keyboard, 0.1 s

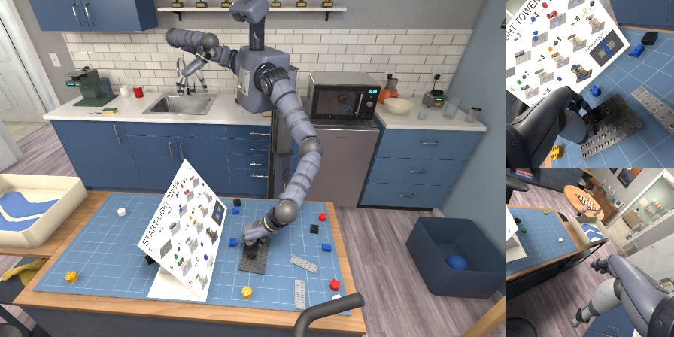R -272 372 1149, 0 100 0, -91 0 -41, 96, tips 15 -12 123, 21 106 124, 4 106 125, -13 107 122, -28 104 102. L 2 751 597, 1 100 0, 98 -1 -21, 13, tips 15 -28 124, 15 -68 125, 6 -45 62, -10 -43 56, -22 -41 51. Base. Camera 819, 0 57 82, 100 1 0

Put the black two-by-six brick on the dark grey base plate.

L> d2 f5 s1 x13
